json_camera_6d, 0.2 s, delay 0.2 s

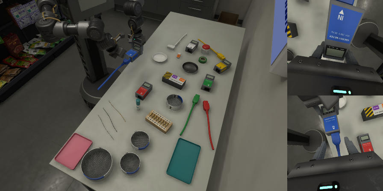R -124 -245 1128, 35 14 93, 81 45 -37, 58. L -44 -304 1251, 1 63 78, -81 -45 37, 60. Base. Camera 944, 0 -63 -78
{"right": {"position": [-0.124, -0.245, 1.128], "rotation": [0.470, -0.881, -0.045, 0.812, 0.452, -0.369], "gripper": 0.058}, "left": {"position": [-0.044, -0.304, 1.251], "rotation": [-0.586, 0.633, -0.506, -0.811, -0.452, 0.372], "gripper": 0.060}, "base": [0.000, 0.000, 0.000]}

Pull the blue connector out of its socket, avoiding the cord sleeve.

{"right": {"position": [-0.120, -0.233, 1.155], "rotation": [0.470, -0.881, -0.045, 0.812, 0.452, -0.369], "gripper": 0.058}, "left": {"position": [-0.044, -0.304, 1.251], "rotation": [-0.586, 0.626, -0.515, -0.811, -0.453, 0.371], "gripper": 0.050}, "base": [0.000, 0.000, 0.000]}
